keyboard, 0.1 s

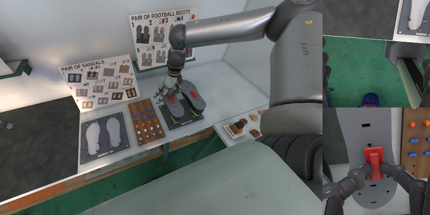R 53 489 450, -4 100 0, -94 -4 -35, 8, tips 0 -13 144, 23 84 143, 0 12 147, -23 84 143. L -539 328 146, 0 100 0, 93 0 36, 126, tips 0 76 145, 23 -74 147, 0 -74 147, -23 -74 147. Base. Head -21 53. Camera 661, 0 80 60, 100 0 0

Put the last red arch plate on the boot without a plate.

R> d2 f4 s1 x8
